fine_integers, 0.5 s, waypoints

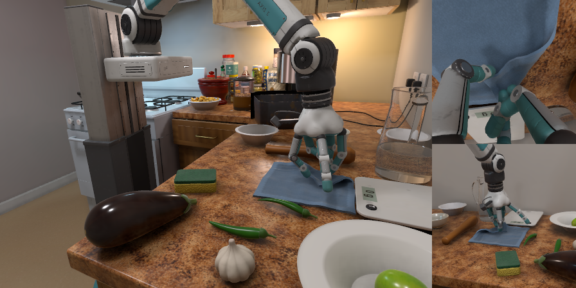R 669 -292 37, 16 1 -99, 94 32 15, 24, tips 0 -34 147, -20 7 93, 8 11 147, -8 11 147, -111 -36 130. Camera 596 -879 285, -28 91 -31, 96 28 -3
66928,-29206,3746,17561,24480,1452,2433,0,-3420,14657,-1989,655,9323,772,1076,14714,-763,1057,14704,-11089,-3622,12968

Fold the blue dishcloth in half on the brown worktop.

67392,-29078,3433,17874,25026,934,2368,0,-3479,14733,-1978,656,9321,731,1028,14684,-730,1028,14684,-11171,-3656,12884
